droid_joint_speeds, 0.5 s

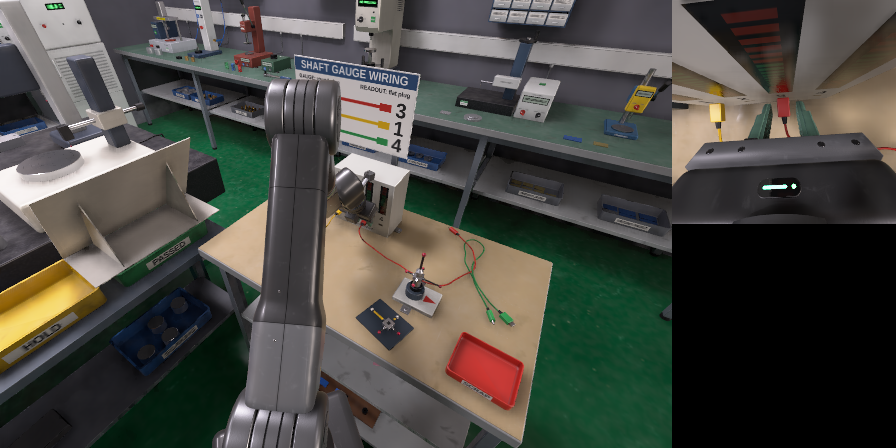R joints 24 52 85 -45 20 68, 617 -356 56, 32 -41 -85, -79 -62 0, 34. Torso joints 479. Base. Camera -87 -28 681, 73 -24 -64, -31 -95 0

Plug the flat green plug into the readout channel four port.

[-0.06, -0.23, 0.08, 0.10, 0.21, 0.09, 0.69, 0.000, 0.000, 0.000, 0.000]
